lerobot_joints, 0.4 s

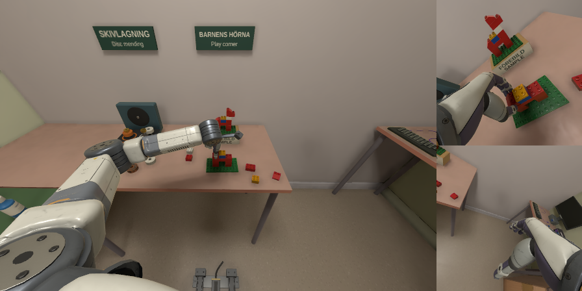R joints 86 90 -46 125 -89 92 -144, 399 -380 324, 0 0 -100, 100 0 0, 96, tips 15 -12 123, 21 106 124, 4 106 125, -13 107 122, -28 104 102. L joints 66 48 -69 106 39 -88 76, 600 250 83, 1 0 -100, -91 -41 -1, 25, tips 16 -28 124, 24 -68 125, 8 -68 125, -10 -42 56, -22 -42 51. Torso joints 612. Base. Head 23 39. Camera 127 34 555, 71 31 -63, 40 -92 0
{"right_j1.pos": 85.8, "right_j2.pos": 89.8, "right_j3.pos": -46.2, "right_j4.pos": 125.4, "right_j5.pos": -88.6, "right_j6.pos": 92.1, "right_j7.pos": -144.4, "right_grip.pos": 100, "right_thumb_x.pos": 14.9, "right_thumb_y.pos": -12.0, "right_thumb_z.pos": 123.1, "right_index_x.pos": 21.1, "right_index_y.pos": 105.6, "right_index_z.pos": 124.2, "right_middle_x.pos": 3.9, "right_middle_y.pos": 106.3, "right_middle_z.pos": 125.3, "right_ring_x.pos": -12.5, "right_ring_y.pos": 106.7, "right_ring_z.pos": 121.6, "right_little_x.pos": -28.1, "right_little_y.pos": 104.4, "right_little_z.pos": 102.2, "left_j1.pos": 66.3, "left_j2.pos": 48.3, "left_j3.pos": -68.9, "left_j4.pos": 105.6, "left_j5.pos": 39.4, "left_j6.pos": -88.0, "left_j7.pos": 76.4, "left_grip.pos": 26, "left_thumb_x.pos": 15.6, "left_thumb_y.pos": -27.9, "left_thumb_z.pos": 123.9, "left_index_x.pos": 24.2, "left_index_y.pos": -67.9, "left_index_z.pos": 125.0, "left_middle_x.pos": 7.6, "left_middle_y.pos": -68.0, "left_middle_z.pos": 124.6, "left_ring_x.pos": -10.3, "left_ring_y.pos": -42.1, "left_ring_z.pos": 55.9, "left_little_x.pos": -21.9, "left_little_y.pos": -41.8, "left_little_z.pos": 50.8, "t1.pos": 611.9, "forward.pos": 0.0, "left.pos": 0.0, "turn_left.pos": 0.0, "pan.pos": 23.3, "tilt.pos": 39.1}

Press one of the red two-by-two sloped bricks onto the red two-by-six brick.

{"right_j1.pos": 85.7, "right_j2.pos": 89.1, "right_j3.pos": -46.3, "right_j4.pos": 125.0, "right_j5.pos": -89.0, "right_j6.pos": 92.5, "right_j7.pos": -144.3, "right_grip.pos": 100, "right_thumb_x.pos": 14.9, "right_thumb_y.pos": -12.0, "right_thumb_z.pos": 123.1, "right_index_x.pos": 21.1, "right_index_y.pos": 105.6, "right_index_z.pos": 124.3, "right_middle_x.pos": 3.9, "right_middle_y.pos": 106.3, "right_middle_z.pos": 125.3, "right_ring_x.pos": -12.6, "right_ring_y.pos": 106.7, "right_ring_z.pos": 121.6, "right_little_x.pos": -28.2, "right_little_y.pos": 104.3, "right_little_z.pos": 102.2, "left_j1.pos": 64.9, "left_j2.pos": 47.9, "left_j3.pos": -69.5, "left_j4.pos": 104.4, "left_j5.pos": 38.5, "left_j6.pos": -86.4, "left_j7.pos": 76.6, "left_grip.pos": 11, "left_thumb_x.pos": 20.2, "left_thumb_y.pos": -66.8, "left_thumb_z.pos": 105.4, "left_index_x.pos": 20.6, "left_index_y.pos": -47.2, "left_index_z.pos": 118.0, "left_middle_x.pos": 4.8, "left_middle_y.pos": -47.4, "left_middle_z.pos": 115.9, "left_ring_x.pos": -10.5, "left_ring_y.pos": -42.4, "left_ring_z.pos": 55.8, "left_little_x.pos": -21.2, "left_little_y.pos": -40.9, "left_little_z.pos": 51.6, "t1.pos": 611.3, "forward.pos": -0.1, "left.pos": -0.1, "turn_left.pos": 0.0, "pan.pos": 23.3, "tilt.pos": 39.1}
